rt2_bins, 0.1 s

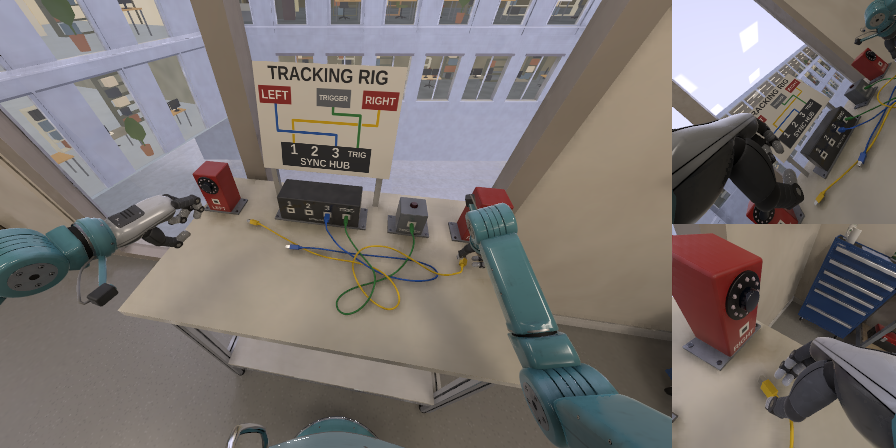R 506 -357 48, 34 19 -92, -16 -95 -25, 28, tips 15 26 124, 24 68 125, 6 68 125. L 467 291 218, 52 -24 -82, -66 50 -56, 16, tips 17 -25 107, 17 -68 108, 6 -43 74. Base. Head 0 46. Camera 130 0 571, 70 0 -72, 0 -100 0

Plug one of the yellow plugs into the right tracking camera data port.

0 127 128 129 131 134 122 181 128 128 128 128 128 128 128 128 128 128 128 128 128 128 128 212 128 128 128 128 128 128 128 128 128 128 128 128 128 128
